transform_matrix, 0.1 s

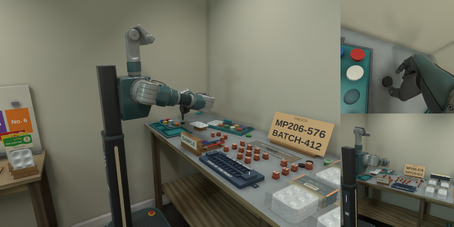R 482 262 54, 0 1 -100, 50 87 1, 24, tips 15 20 125, 15 74 126, 6 44 74, -10 40 66, -22 39 59. Base. Camera -270 -1091 488, 42 87 -25, 90 -44 -4
matrix: -0.866 0.499 0.001 0.482 0.499 0.866 0.009 0.262 0.004 0.009 -1.000 0.054; gripper: 0.024; thumb: 0.015 0.020 0.125; index: 0.015 0.074 0.126; middle: 0.006 0.044 0.074; ring: -0.010 0.040 0.066; little: -0.022 0.039 0.059
base: 0.000 0.000 0.000

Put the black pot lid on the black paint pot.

matrix: -0.866 0.499 0.000 0.482 0.499 0.866 0.001 0.264 0.000 0.001 -1.000 0.036; thumb: 0.015 0.019 0.125; little: -0.021 0.039 0.059
